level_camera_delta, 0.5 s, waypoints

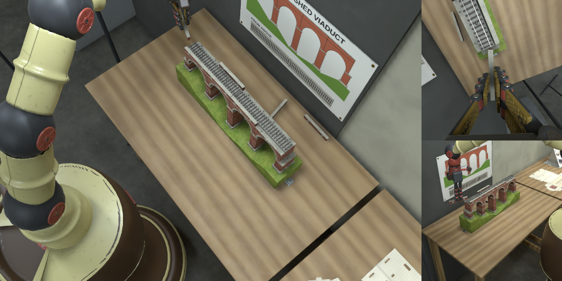R -112 1034 829, 0 100 1, -96 1 -30, 9. Base. Camera 1298, -2 93 38, 100 3 0

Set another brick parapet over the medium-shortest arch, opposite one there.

R553497445499464500491 B500500500
